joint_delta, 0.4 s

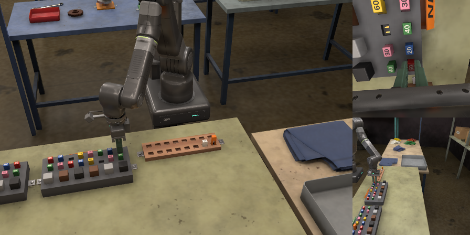R joints 32 38 94 1 48 58, 416 -296 58, 0 1 -100, -100 1 0, 12. Torso joints 510. Base. Camera 1478 -339 971, -78 18 -60, 23 97 0

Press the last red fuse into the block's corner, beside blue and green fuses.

R501500500501497499515 B500500500
